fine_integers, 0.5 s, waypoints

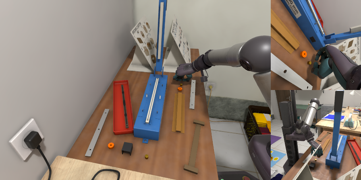R 351 -481 34, -5 -42 -91, 98 -21 4, 0, tips 18 34 104, 21 55 103, 6 43 72, -10 40 64, -21 39 58. Base. Camera 607 360 596, 1 -81 -59, -100 1 -4
35109,-48082,3417,21921,17539,-4423,11,1764,3399,10369,2052,5475,10302,617,4345,7215,-994,4017,6414,-2129,3929,5760,0,0,0

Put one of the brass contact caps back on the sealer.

34920,-48590,2490,21882,17495,-4462,936,1771,2938,10635,1762,6446,10761,617,4345,7417,-994,4007,6524,-2123,3933,5958,-6,15,2
